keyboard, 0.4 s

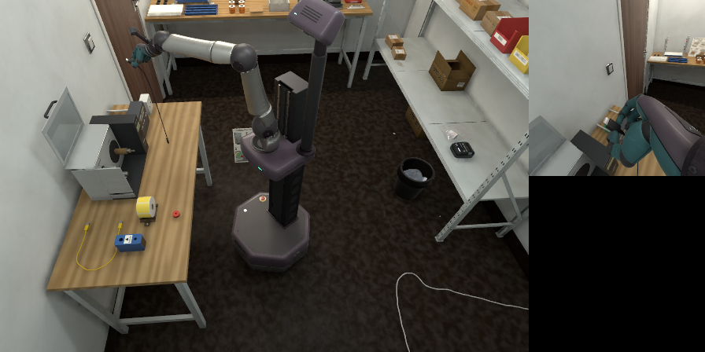R -573 777 1260, -66 72 -21, -30 0 96, 6, tips 19 30 106, 19 59 108, 7 44 68, -10 41 61, -21 40 55. Base. Camera 2115, 0 77 63, 100 0 0

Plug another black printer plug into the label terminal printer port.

> x3
